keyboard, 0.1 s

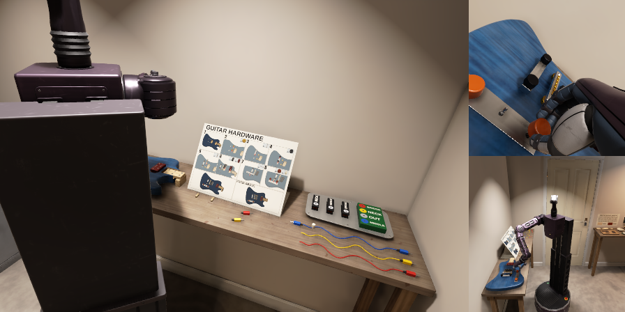R -477 568 1008, 0 100 0, 32 0 95, 17, tips 13 25 105, 20 54 105, 5 54 105, -8 36 47, -18 35 43. Base. Camera 657, 3 44 90, 100 -7 0

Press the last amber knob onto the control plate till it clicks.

> f2 x15
